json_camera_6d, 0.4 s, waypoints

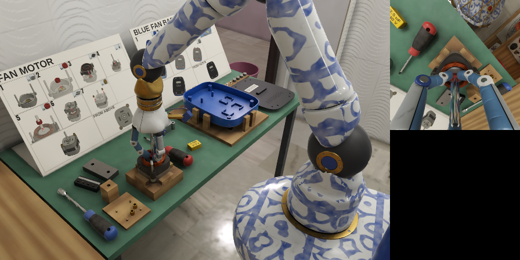R -110 61 914, -2 81 58, -46 51 -73, 12, tips 0 -14 146, 11 7 146, -13 8 146. Base. Camera 682, 1 -81 -58
{"arm": {"position": [-0.110, 0.061, 0.914], "rotation": [0.889, 0.278, -0.364, -0.458, 0.511, -0.728], "gripper": 0.012, "thumb": [0.000, -0.014, 0.146], "index": [0.011, 0.007, 0.146], "middle": [-0.013, 0.008, 0.146]}, "base": [0.000, 0.000, 0.000]}

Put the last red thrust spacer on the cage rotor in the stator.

{"arm": {"position": [-0.110, 0.061, 0.914], "rotation": [0.889, 0.278, -0.364, -0.458, 0.511, -0.728], "gripper": 0.017, "thumb": [0.000, -0.017, 0.146], "index": [0.014, 0.008, 0.147], "middle": [-0.016, 0.009, 0.146]}, "base": [0.000, 0.000, 0.000]}
